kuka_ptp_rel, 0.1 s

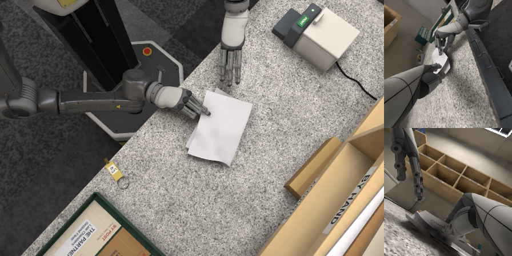R joints -4 20 -49 93 -114 -43 126, 480 -17 50, 87 21 -45, 44 10 89, 0, tips 17 42 136, 19 54 135, 7 48 68, -11 47 60. L joints 75 64 -134 132 -20 -43 78, 424 193 61, 24 19 -95, -45 89 7, 39, tips 30 -105 101, 29 -155 104, 5 -165 110, -19 -156 105. Torso joints 850. Camera 623 -233 953, -15 17 -97, 75 66 -1

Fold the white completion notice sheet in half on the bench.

R: PTP_REL {A1 -0.02, A2 0.00, A3 0.02, A4 0.08, A5 0.03, A6 0.04, A7 -0.06}
R: GRIP(0.1)
L: PTP_REL {A1 -2.87, A2 -0.60, A3 2.59, A4 -1.18, A5 0.80, A6 -0.17, A7 -1.84}
L: GRIP(39.2)
